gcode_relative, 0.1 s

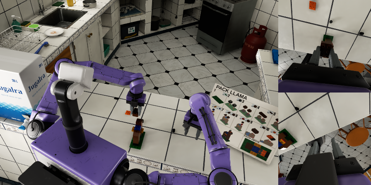R 459 -320 211, 0 0 -100, 0 -100 0, 45. L 473 3 181, 0 0 -100, 29 -96 0, 30. Base. Camera -303 -459 1084, 66 38 -65, 51 -86 2

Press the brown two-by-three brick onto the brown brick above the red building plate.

T2 G91 G1 X-0.9 Y-5.6 Z-3.8 A0.0 B0.0 C0.0 S20.4
